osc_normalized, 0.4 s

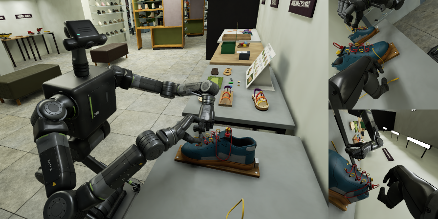R 595 -72 189, 83 35 -44, -9 85 52, 4, tips 18 33 106, 18 61 108, 6 43 74, -10 40 66, -21 39 59. L 548 137 44, -7 -8 -99, -8 99 -8, 5, tips 18 -32 107, 18 -62 108, 6 -43 74, -10 -40 66, -22 -39 59. Base. Camera 668 -660 607, -31 82 -47, 94 32 -6

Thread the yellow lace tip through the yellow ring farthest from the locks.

[-0.076, -0.024, -0.076, 0.399, 0.502, -0.023, 0.90, 0.000, 0.000, 0.000, 0.000, 0.000, 0.000, 0.000, 0.000, 0.000, 0.000, 0.000, 0.000, 0.000, 0.000, 0.000, -0.031, 0.018, -0.202, 0.085, -0.074, -0.108, 0.90, 0.000, 0.000, 0.000, 0.000, 0.000, 0.000, 0.000, 0.000, 0.000, 0.000, 0.000, 0.000, 0.000, 0.000, 0.000, 0.000, 0.000, 0.000]
